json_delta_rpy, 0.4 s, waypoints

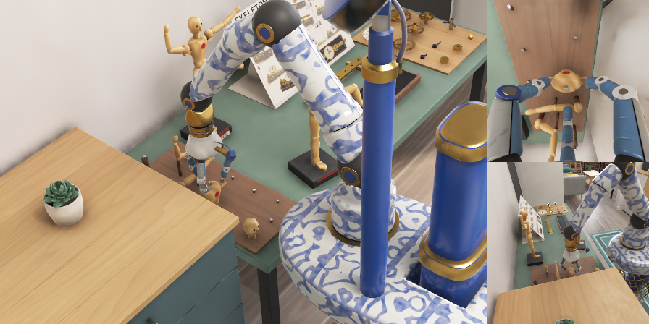R 498 47 848, -1 1 -100, 52 86 0, 61, tips 0 -39 147, 33 19 147, -34 19 147. Base. Camera -543 1024 2121, 52 -55 -65, -77 -63 -8

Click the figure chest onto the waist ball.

{"arm": {"position": {"x": -0.2, "y": -3.0, "z": -41.3}, "rotation": {"roll": 0.0, "pitch": -0.8, "yaw": 0.0}, "thumb": {"thumb_x": 0.0, "thumb_y": 0.7, "thumb_z": -0.2}, "index": {"index_x": -0.3, "index_y": -0.6, "index_z": -0.1}, "middle": {"middle_x": 0.4, "middle_y": -0.2, "middle_z": 0.1}}}
